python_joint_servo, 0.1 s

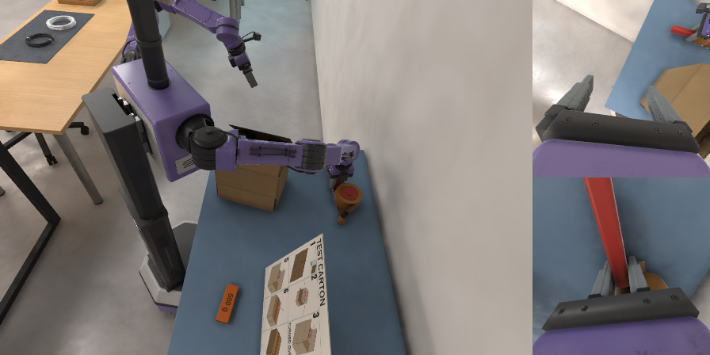R joints 87 38 54 59 91 67 -64, 594 -356 18, 0 -1 -100, 88 -47 0, 26. L joints 136 45 64 125 80 75 30, 454 94 351, 38 -18 -91, -41 -91 0, 94. Torso joints 795. Base. Camera -214 -830 1054, 43 49 -76, 80 -60 6
right.servo_j([1.524, 0.666, 0.936, 1.038, 1.590, 1.162, -1.113])
right.gripper.move(0.026)
left.servo_j([2.367, 0.790, 1.115, 2.180, 1.395, 1.309, 0.531])
left.gripper.move(0.094)
torso.move(0.795)
base.move(0.000, 0.000, 0.000)

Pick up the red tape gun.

right.servo_j([1.592, 0.699, 0.922, 1.104, 1.570, 1.199, -1.099])
right.gripper.move(0.000)
left.servo_j([2.368, 0.792, 1.114, 2.183, 1.393, 1.309, 0.533])
